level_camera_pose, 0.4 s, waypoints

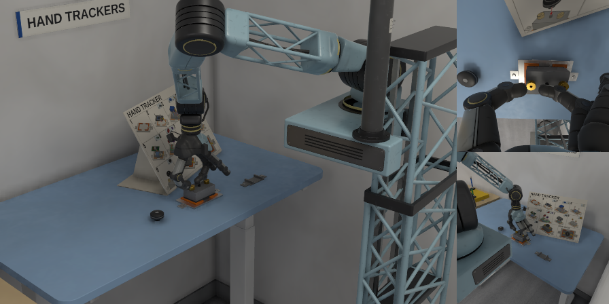R -114 881 1903, 0 100 0, 69 0 73, 20, tips 0 -23 158, 30 124 157, 0 21 160, -30 125 157. Base. Camera 1791, 0 38 93, 100 0 0
R472720726500600500569500573020t500500500i500500500m500500500r500500500 B500500500

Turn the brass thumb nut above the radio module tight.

R471720726500600500510500600020r500499500
